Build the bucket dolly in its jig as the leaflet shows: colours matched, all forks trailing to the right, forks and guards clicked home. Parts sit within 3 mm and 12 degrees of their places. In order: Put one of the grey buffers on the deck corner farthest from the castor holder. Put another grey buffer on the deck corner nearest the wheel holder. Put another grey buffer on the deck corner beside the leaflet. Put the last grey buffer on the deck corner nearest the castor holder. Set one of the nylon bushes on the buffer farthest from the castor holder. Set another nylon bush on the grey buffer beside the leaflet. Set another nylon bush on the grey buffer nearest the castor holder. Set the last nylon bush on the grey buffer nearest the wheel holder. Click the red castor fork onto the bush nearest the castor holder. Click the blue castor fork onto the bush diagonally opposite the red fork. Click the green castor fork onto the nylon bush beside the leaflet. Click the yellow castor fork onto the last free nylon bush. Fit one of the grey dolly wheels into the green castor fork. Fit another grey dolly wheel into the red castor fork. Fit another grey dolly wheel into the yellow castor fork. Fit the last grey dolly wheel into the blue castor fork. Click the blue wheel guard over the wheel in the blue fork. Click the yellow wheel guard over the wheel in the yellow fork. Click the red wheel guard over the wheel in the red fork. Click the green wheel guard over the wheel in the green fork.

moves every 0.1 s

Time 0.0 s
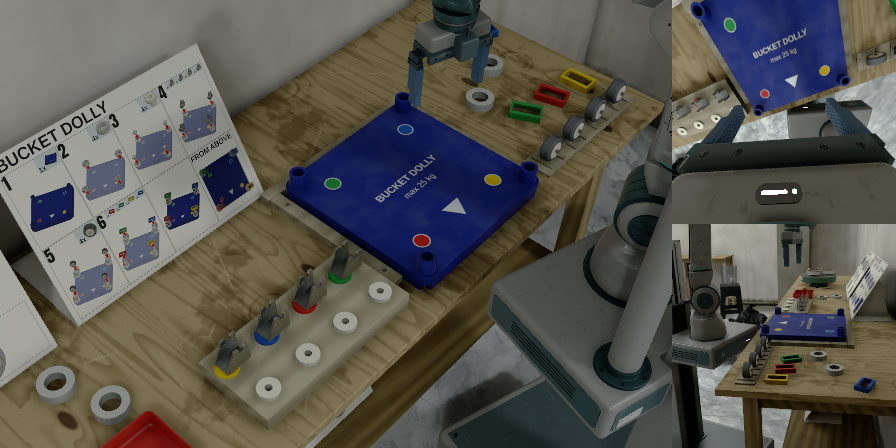C546 R545726544500600501586500551110e626661510

R500500500500500500466
R503502508500501500500
R508505521500502500500
R513509536500503500500
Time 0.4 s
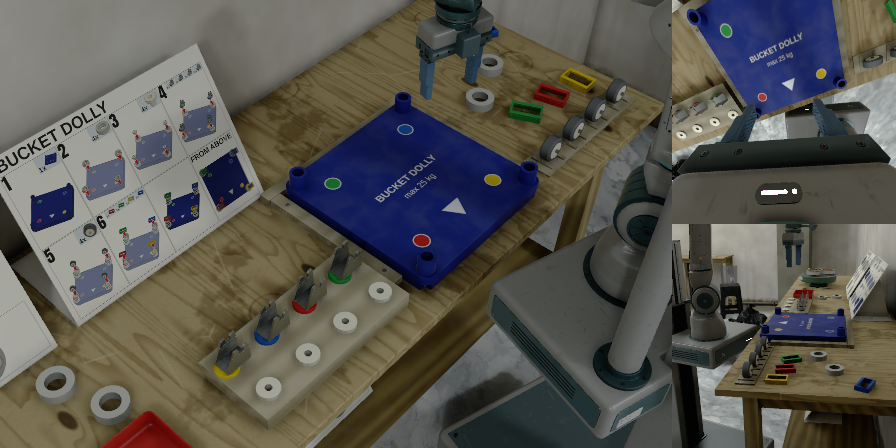C546 R547727549500600501587500550076e626661510

R516513547500503500500
R518515552500504500500
R518516554500504500500
R518516553500503500500
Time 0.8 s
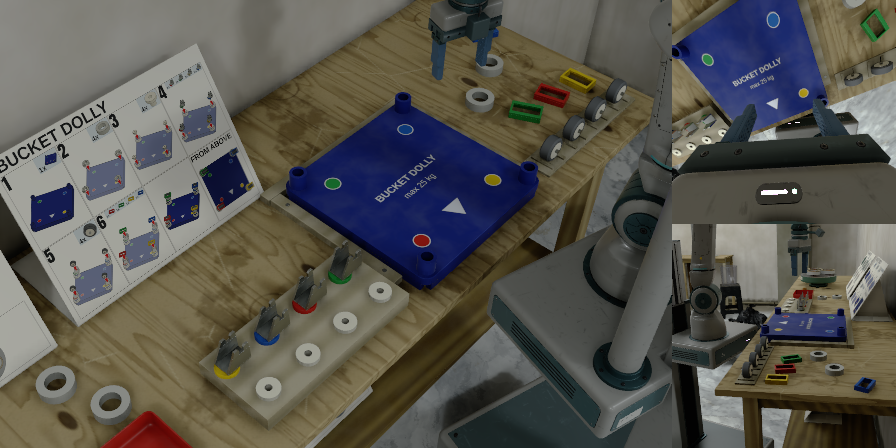C546 R553732567500600500589500546076e622661514

R518516553500503500500
R518517553
R519518552501502500500
R518519552501503500500
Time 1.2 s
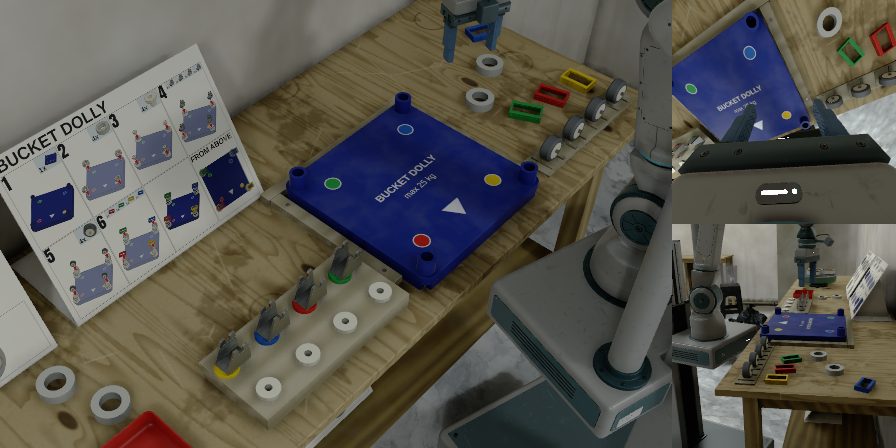C546 R561740591500600500591500542076e615663522

R518520552
R517520552500503500500
R518521551
R518522550501503500500
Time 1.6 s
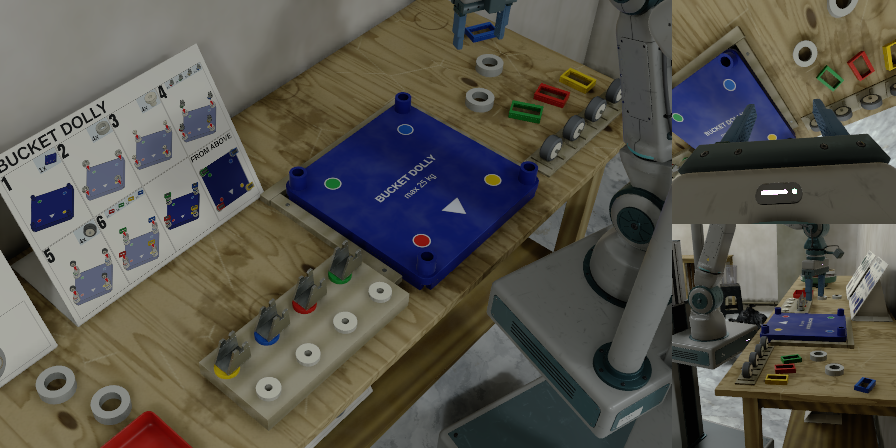C546 R567747609500600499592500540076e608667534

R518524550501503500500
R517526550
R517527549500502500500
R517529548500503500500
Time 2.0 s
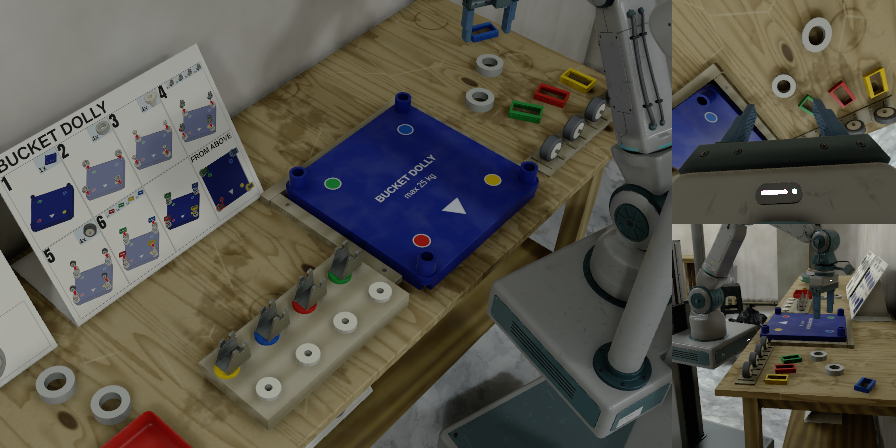C546 R575759631500600499593500536076e602674550

R516531547501503500500
R515535544501503500500
R514538541501503500500
R512542534500503500500
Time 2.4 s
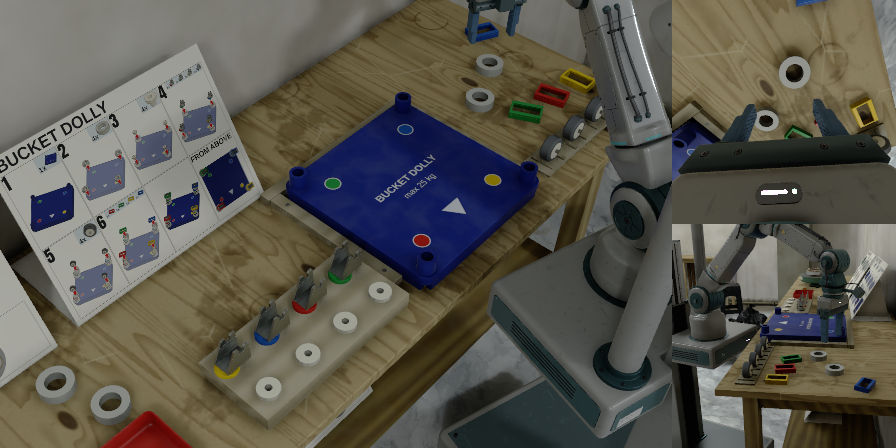C546 R581773649500600500595500532076e600685566

R509545527500503500500
R506539517
R503528508
R500515502
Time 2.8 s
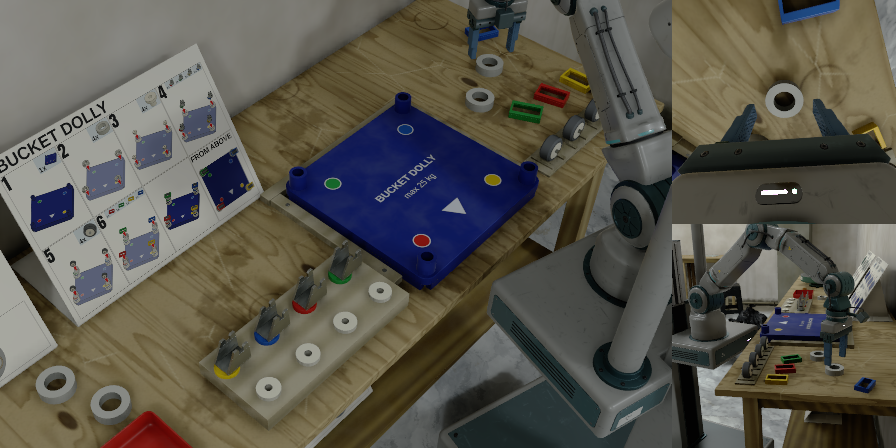C546 R584787655500600499595500530076e599694575

hold
R500502500
hold
hold
R501509500
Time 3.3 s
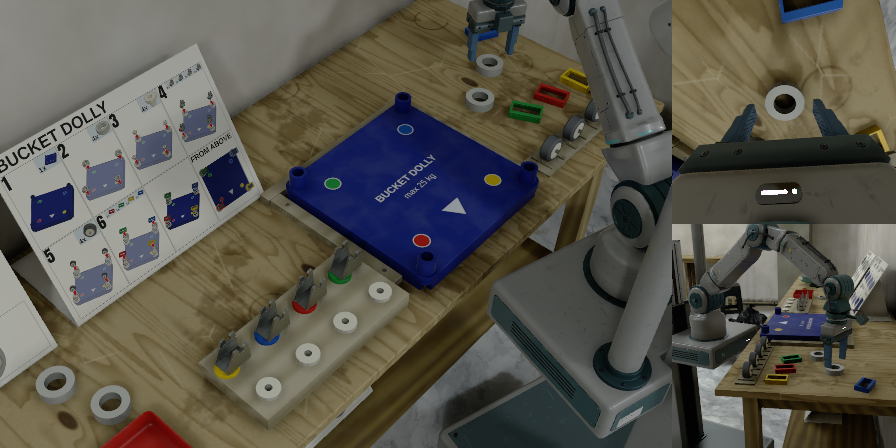C546 R583789655500600500595500530076e599695576

R501518499501500499500
R501520499
R500514499
R500507500
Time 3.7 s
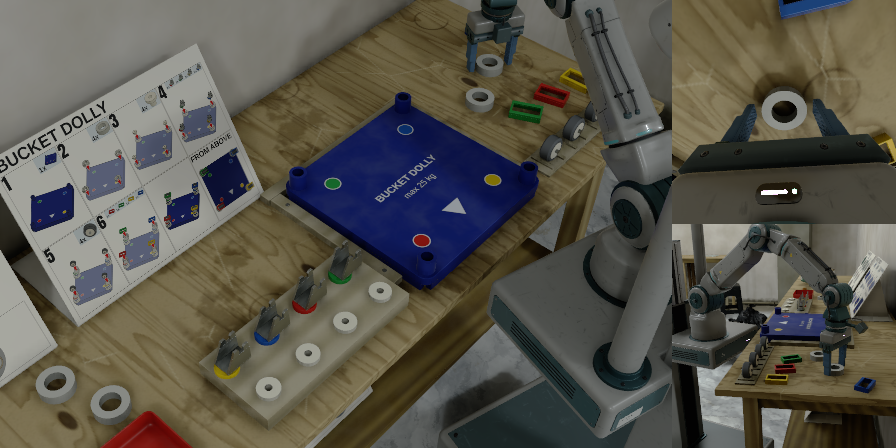C546 R584795655501600501595499530076e598697577

hold
hold
R500500500500500500467
hold
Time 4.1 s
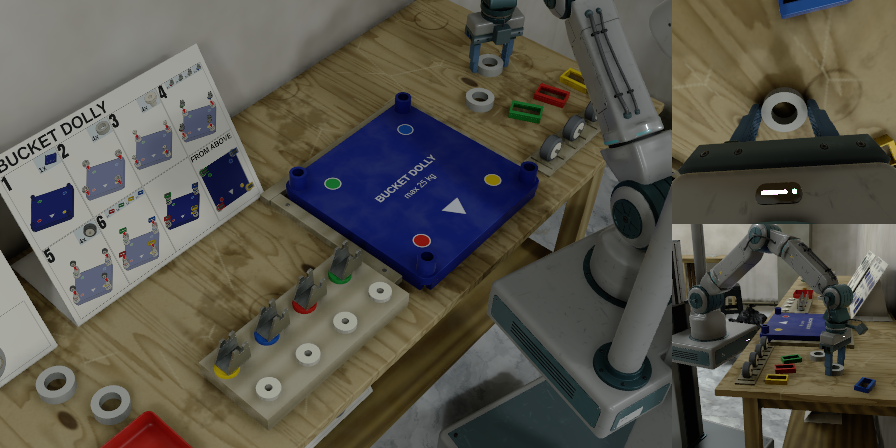C546 R584796655501600500595499530053e597697577

hold
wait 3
R499485499
R496469496
R486457487
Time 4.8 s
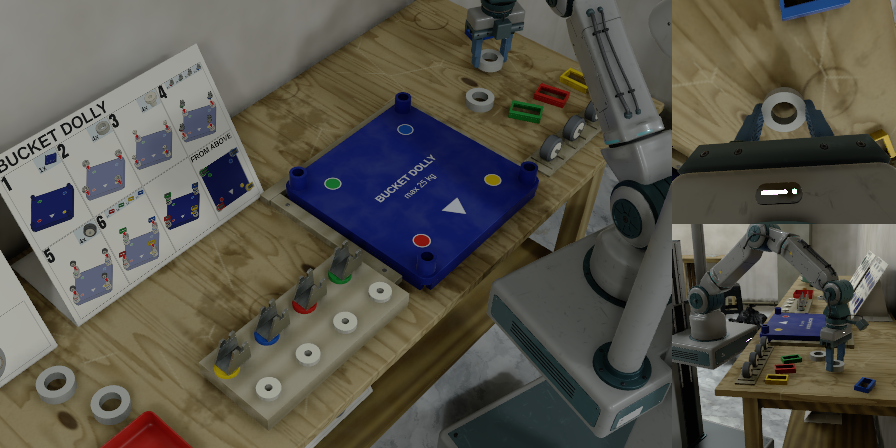C546 R583790654501600500595499530053e598695575

R475458477
R465465468e488478469
R461472463e487480468
R458481460e487483470
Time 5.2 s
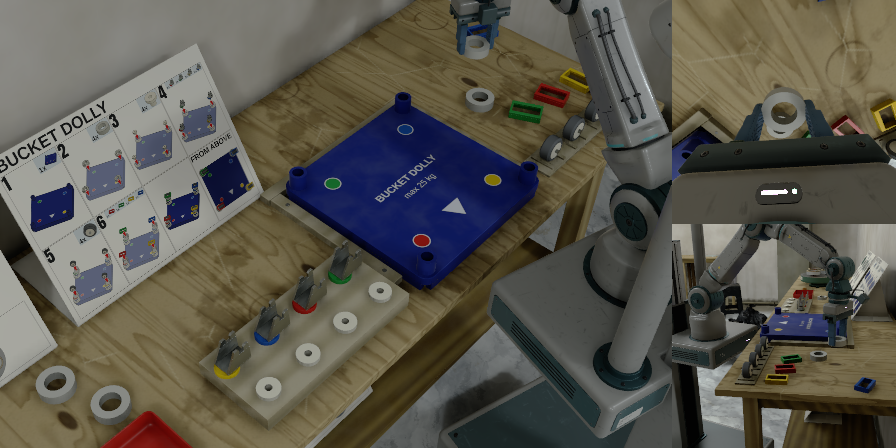C546 R571776643501600501595499530053e594686564

R457486460e489486472
R456491459e488489474
R455494459e488491475
R455497458e487493477
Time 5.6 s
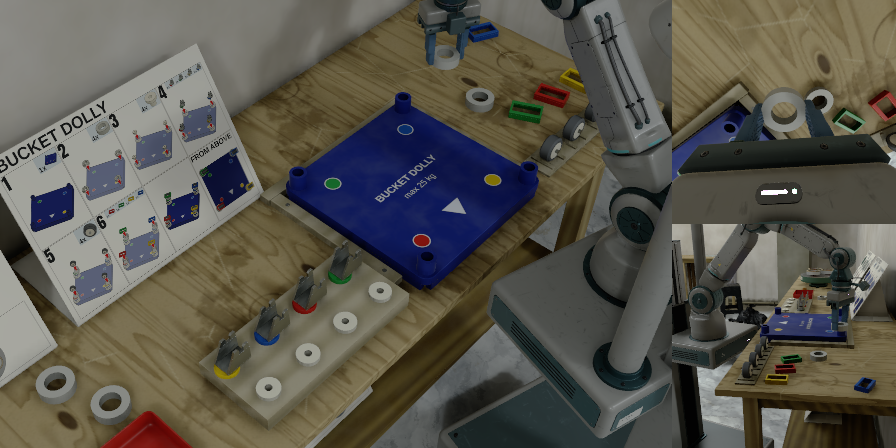C546 R553772627501600501595499530053e589681553

R456501459e487496479
R460506463
R466510468
R479512480
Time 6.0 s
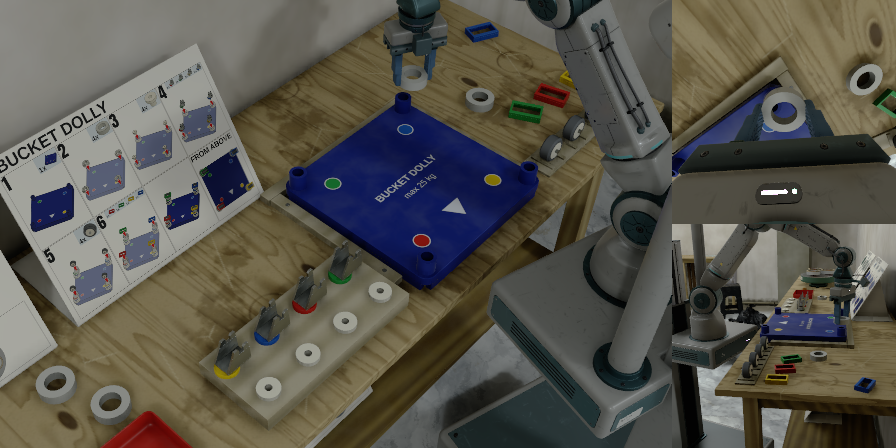C546 R537774612501600501595499530053e584680546

R490511491
R498507498
R500503500500500501500
hold
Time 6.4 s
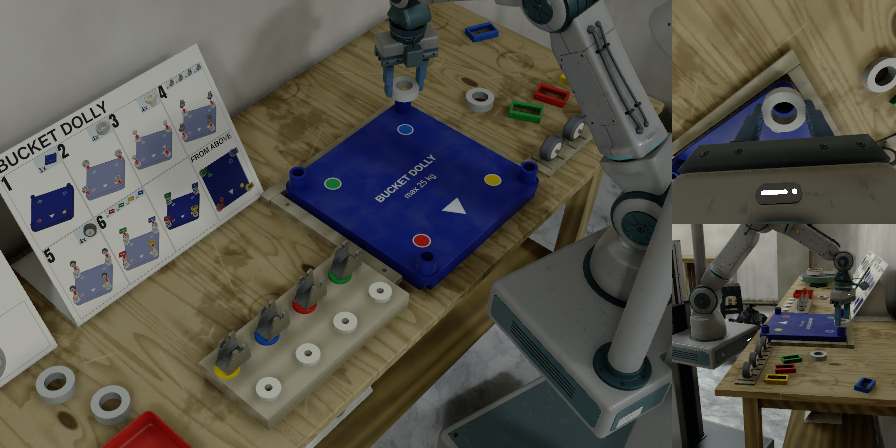C546 R534777609501600500595499530053e583681545

hold
hold
R500501499
R500503499
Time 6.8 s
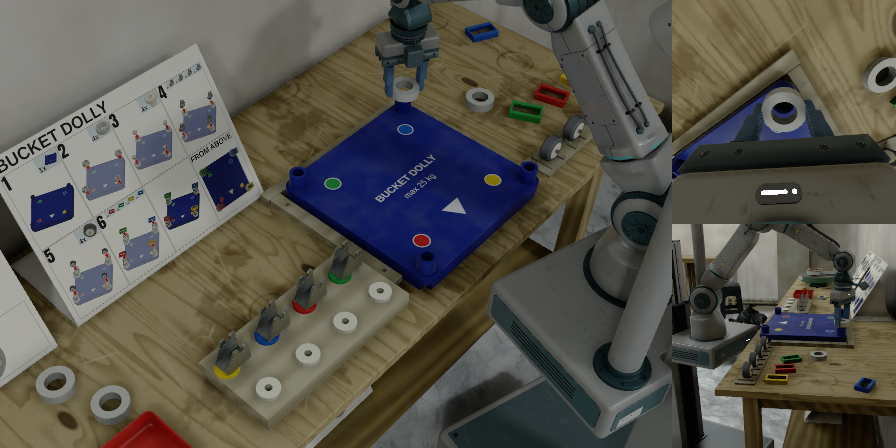C546 R534777609500600500595500530053e583681546

R500505499
R500506500
R500506500
R500506500
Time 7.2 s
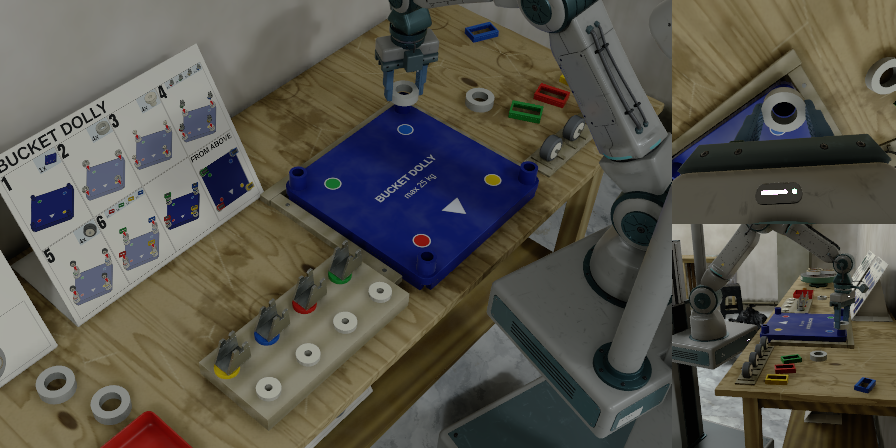C546 R534779609500600500595500530053e582682546

R500506500
R500506500
R500506501
R500506500
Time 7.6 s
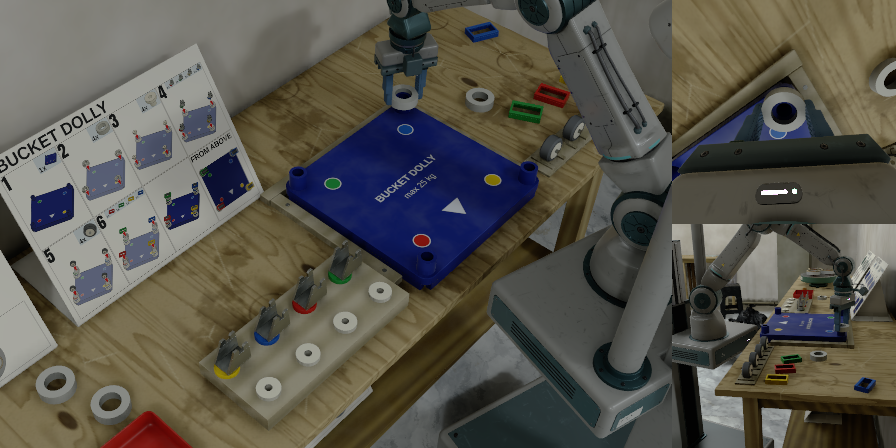C546 R534782609500600500595500530053e581682547

R500506500
R501506500
R501506500
R501506500
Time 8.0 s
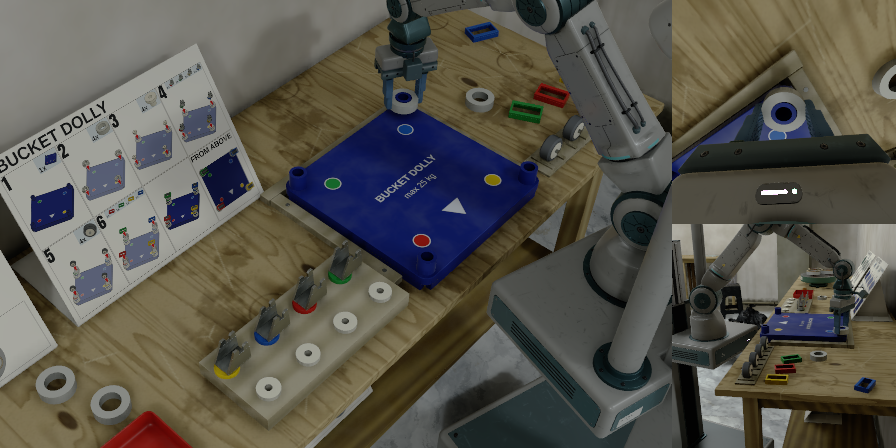C546 R534784609500600500595500530053e581683547

R500506500
R500506500
R500505500
R500503500
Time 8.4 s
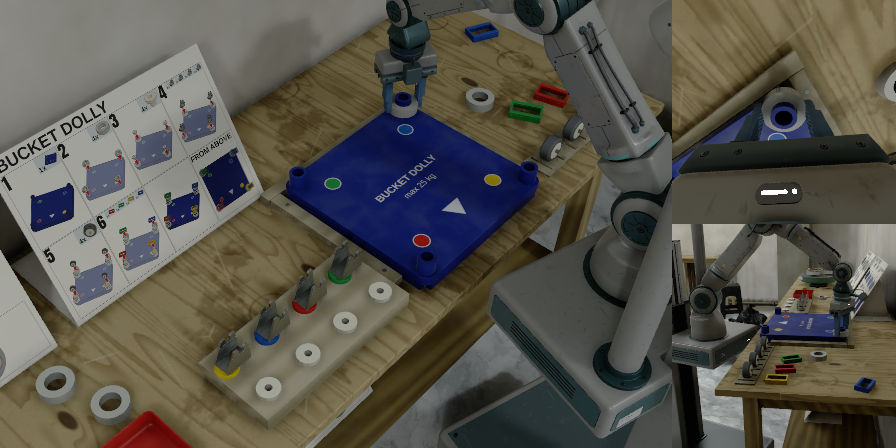C546 R534787609500600500595500530053e580684548

hold
hold
R500500500500500500519
hold
hold
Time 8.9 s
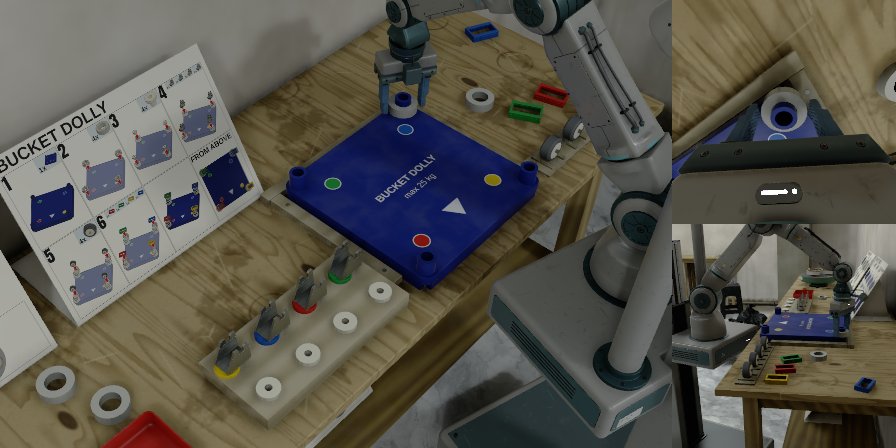C546 R534787609500600500595500530068e580684548

hold
R500498500
R500487500
R501475500500501500500
R504473502501504500500
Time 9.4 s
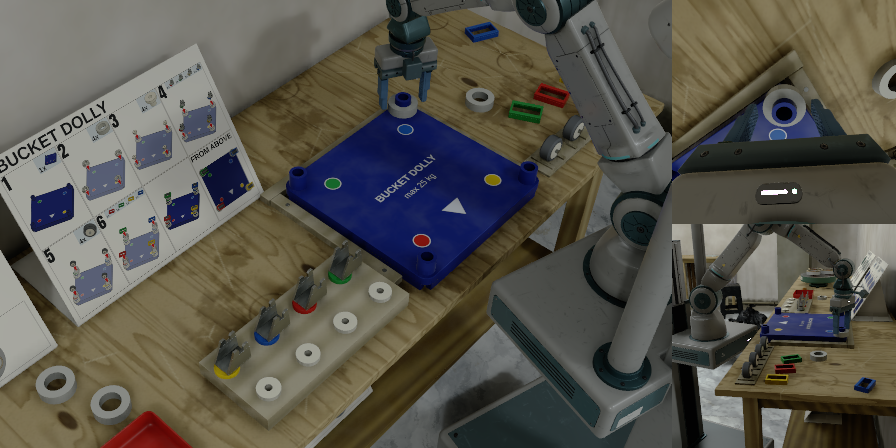C546 R534782609500600500596500530072e581682547

R509479504501509500500
R514487506501515500500
R520490508502519501504
R526494510503520501500
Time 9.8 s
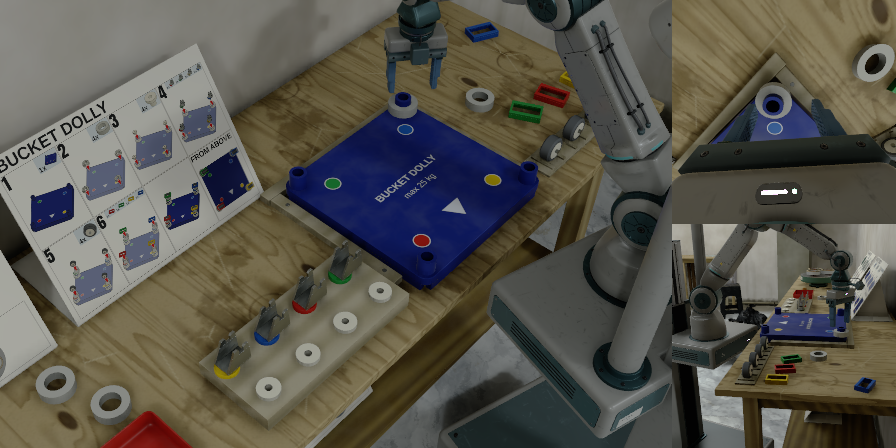C546 R539776611500600502599500512076e585679544

R529496512503520500500
R532498513503520499500
R533500514503521499500
R535502514503521500500
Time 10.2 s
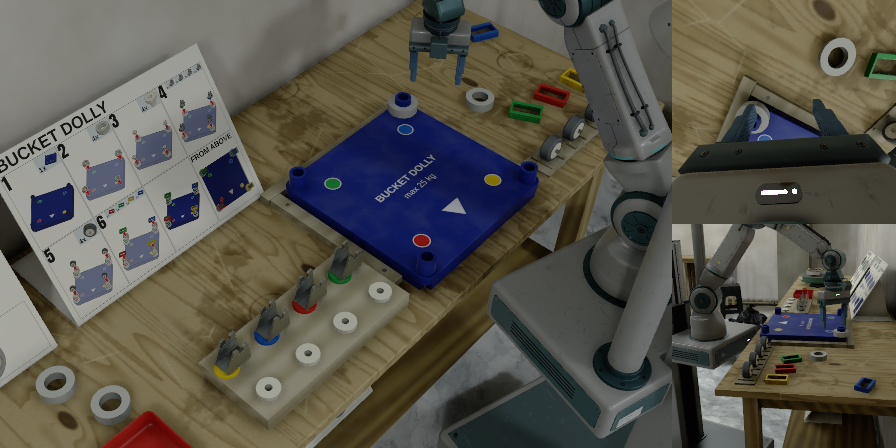C546 R552775616502600506599499484076e588677543

R535504514502521500500
R534507513502520499500
R532510512503520498500
R529513511503520498500
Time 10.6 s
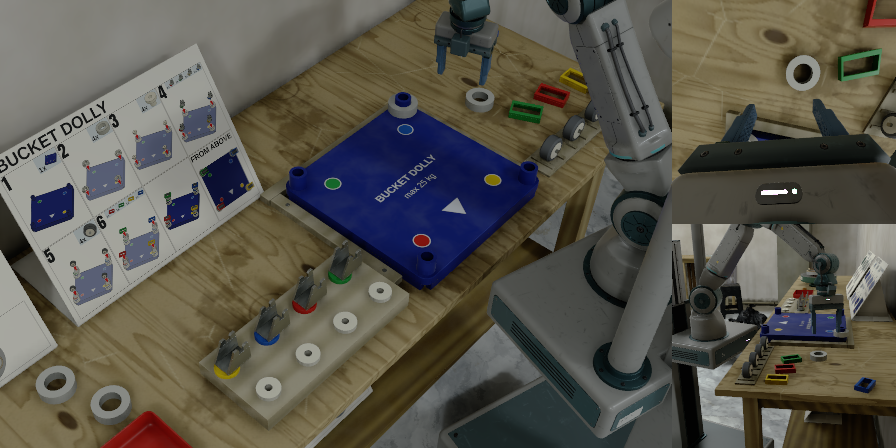C546 R565777622505599509590500456076e590676544

R526515510502520499500
R522518508502519499500
R517521506502516499500
R509520503501509499500
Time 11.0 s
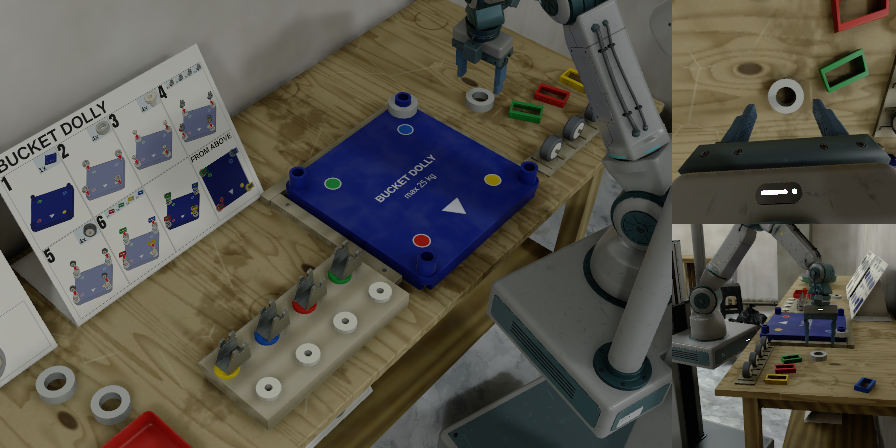C546 R574784625508599510576500435076e587679547

R504515502501504499500
R501508500
hold
hold
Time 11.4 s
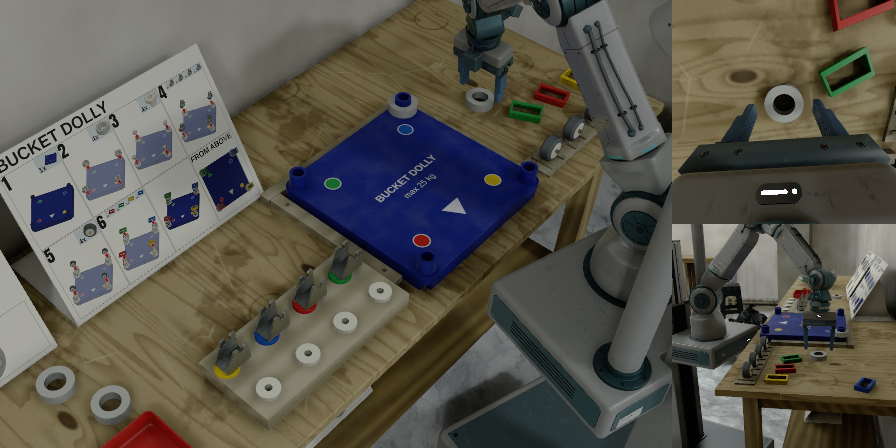C546 R575789625510599510573500432076e586681548

hold
R500509500
R501517501
R501520501
R500514500
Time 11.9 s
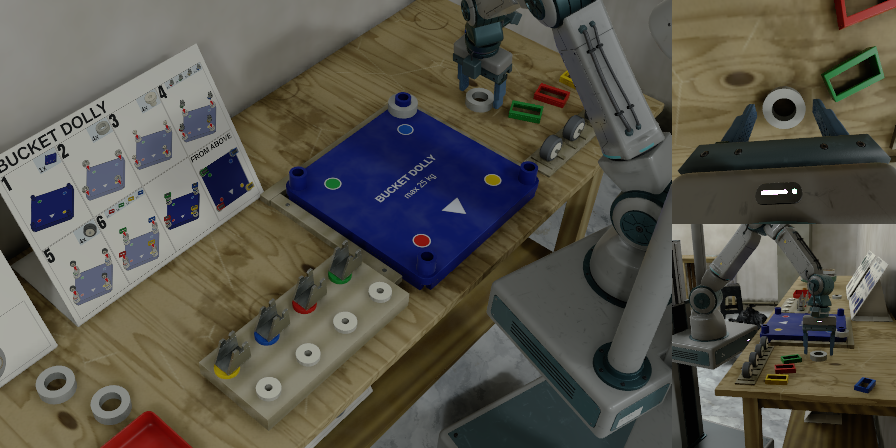C546 R575793626510599510573500432076e584683550

hold
R500502500
hold
R500500500500500501467
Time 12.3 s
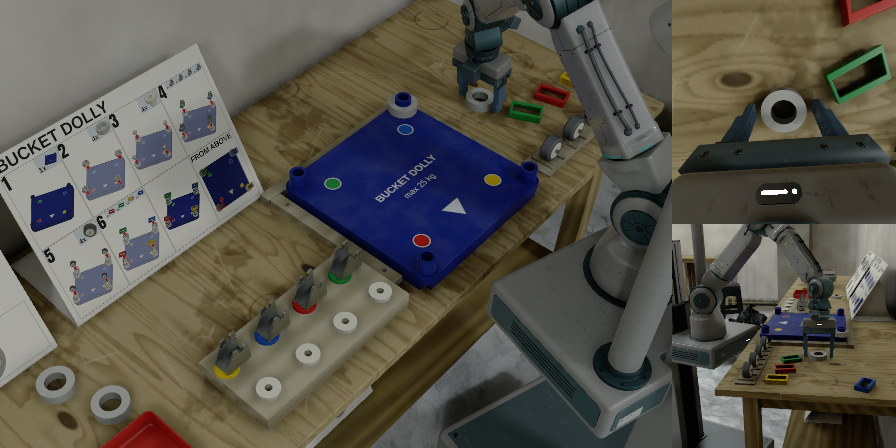C546 R575796625510599510574500432076e584683551

hold
hold
hold
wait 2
R501485498
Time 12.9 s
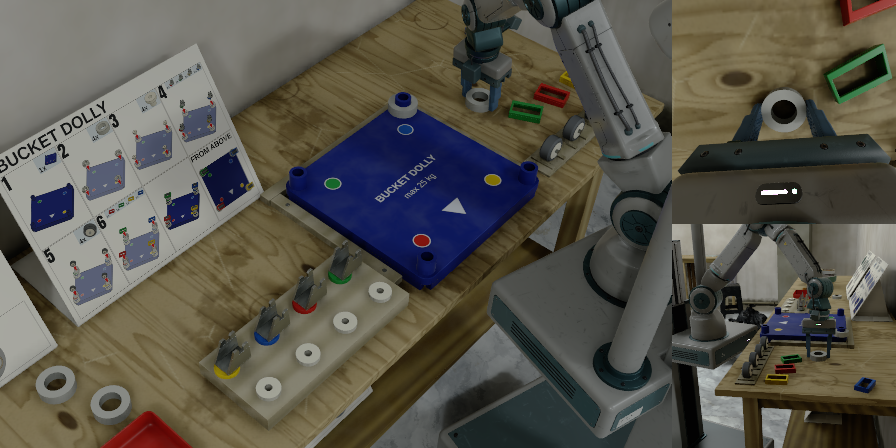C546 R575796625509599510574501432057e584683551

R501469494500501500500e506488483
R504458481500506500500
R506459467499510500500
R510465454499512500500
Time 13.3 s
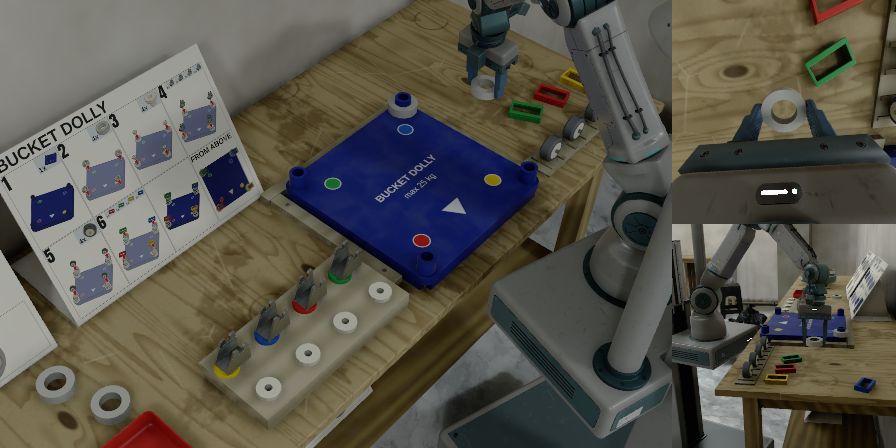C546 R577782619509599510569501427057e589676541

R511472447500512500500
R512481443500512499500
R512486441499511499500
R513491440499511499500
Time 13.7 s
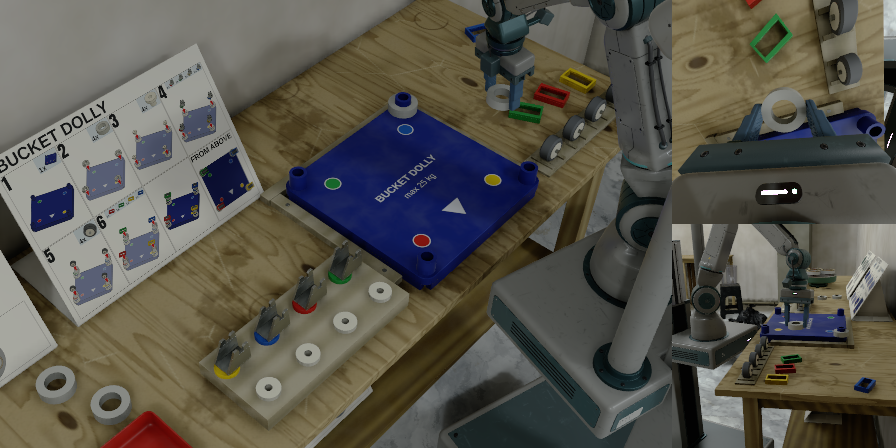C546 R581773597511599508556501417057e603666524

R513494439499511500500
R513498439499512500500
R512501440499512500500
R511506445499513499500
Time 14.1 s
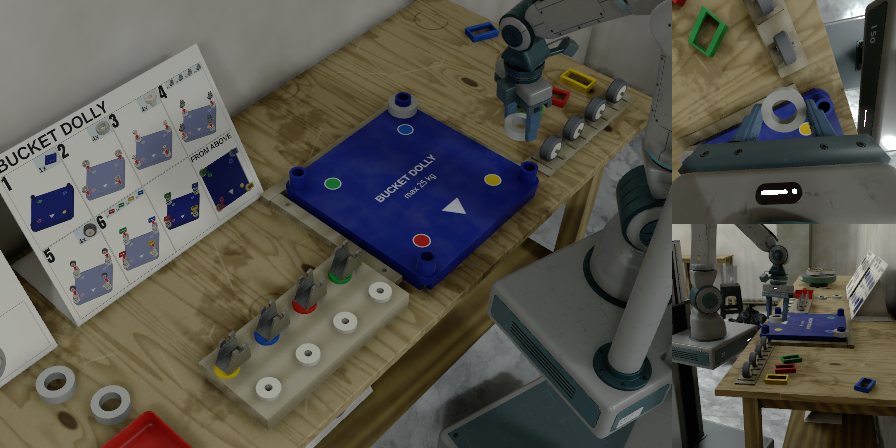C546 R586771573512599506542500409057e626661516

R510510453500513499500
R506512470500509500500
R503511486
R501507496499501500500
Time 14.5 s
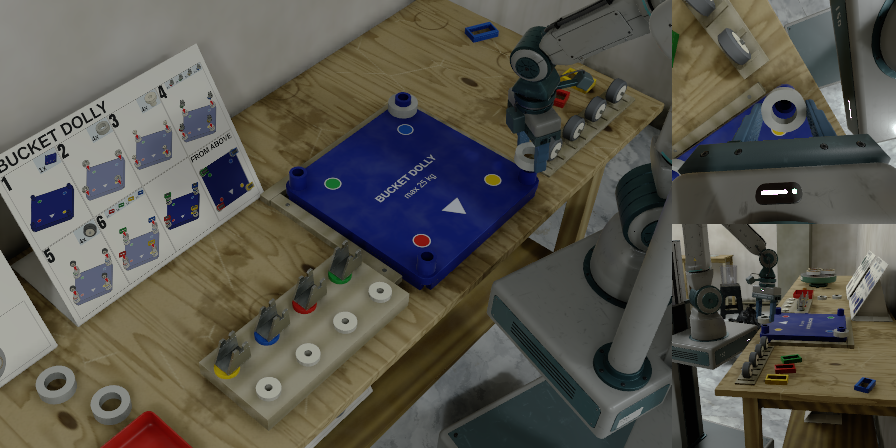C546 R589775559513599505531501405057e635661514

hold
hold
hold
R500501501
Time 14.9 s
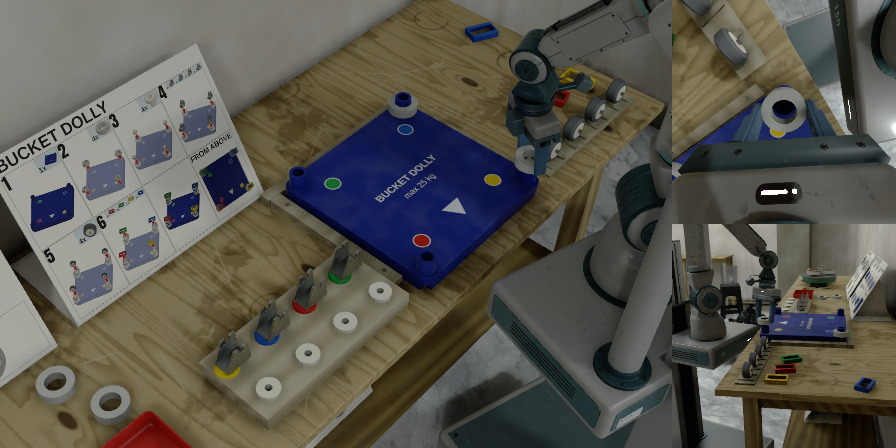C546 R589776559513599504530500405057e634661515

R500503501
R500506501
R500506500
R500506500
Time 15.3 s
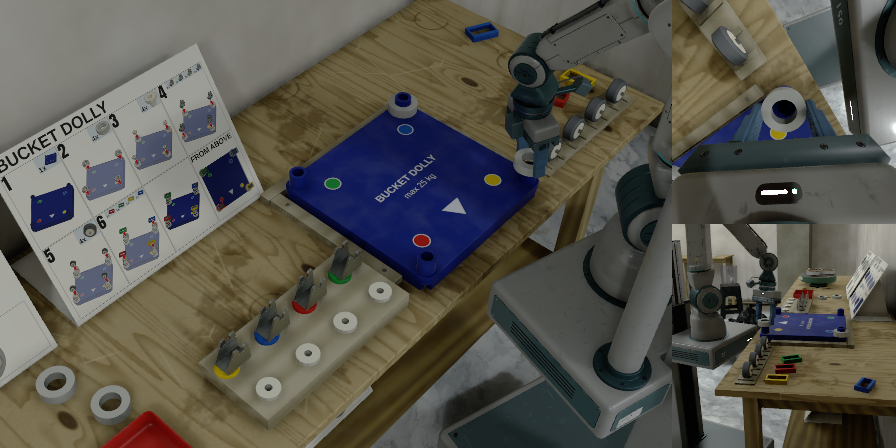C546 R589778559513599504530500405057e632661515

R500506500
R500506500
R500506500
R501506500
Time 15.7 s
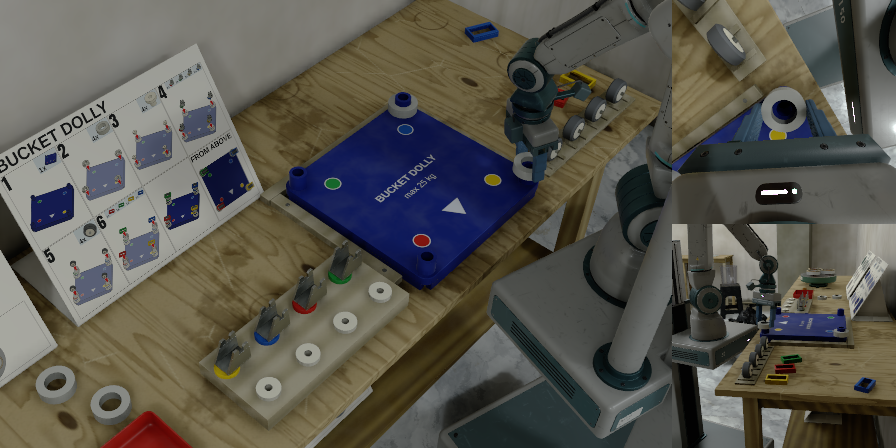C546 R589781559513599504530500405057e629661515

R500506500
R500506500
R500506500
R500506500
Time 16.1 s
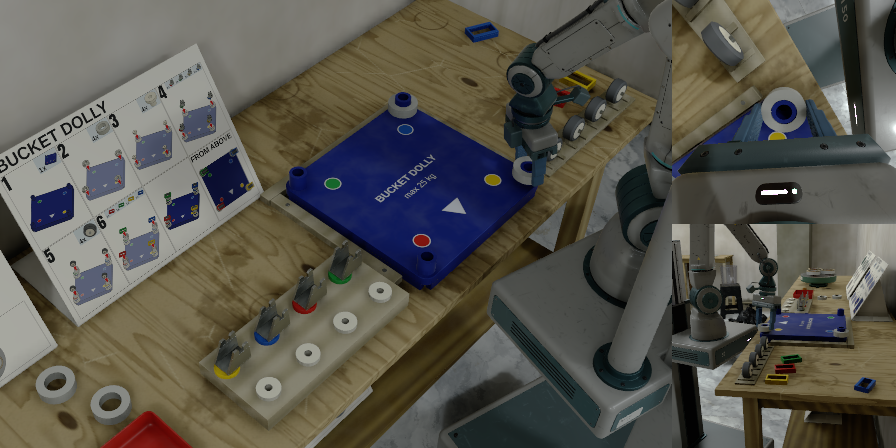C546 R589783559513599504530500405057e626661515

R500506500
R500506500
R500506501
R500505501
